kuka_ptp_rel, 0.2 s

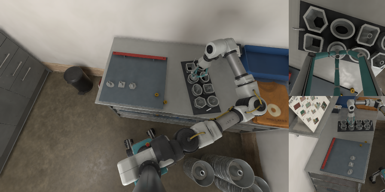R joints 91 92 -75 89 -91 101 29, 419 -582 80, -1 0 -100, -85 53 0, 14, tips 0 -11 199, 12 8 199, -12 8 199. Torso joints 276. Base. Camera 114 -33 914, 33 -13 -93, -38 -92 -1

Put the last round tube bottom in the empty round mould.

PTP_REL {A1 -1.54, A2 -0.09, A3 -1.03, A4 -0.41, A5 0.25, A6 -1.97, A7 -0.29}
GRIP(0.0)
